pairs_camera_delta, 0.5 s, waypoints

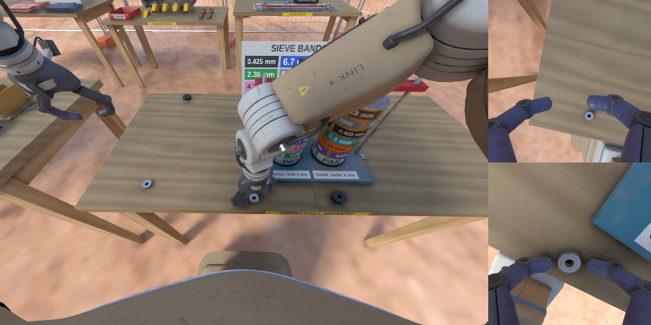R 29 106 480, 1 60 80, 87 -40 28, 40, tips 0 -28 130, 0 28 131. L -379 -114 411, -7 36 93, 97 -19 15, 40, tips 0 28 130, 0 -28 130. Base. Camera 453, 0 -59 -80

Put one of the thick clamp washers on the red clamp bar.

R: position x=+1 y=+3 z=+4 rotation rx=+0.1 ry=-0.1 rz=+0.0 grip=-7 thumb thumb_x=+0 thumb_y=+5 thumb_z=+0 index index_x=+0 index_y=-5 index_z=+0 | L: position x=+0 y=+0 z=+0 grip=+1 thumb thumb_x=+0 thumb_y=-1 thumb_z=+0 index index_x=+0 index_y=+0 index_z=+0 | base forward=+0 left=+0 turn_left=+0.0
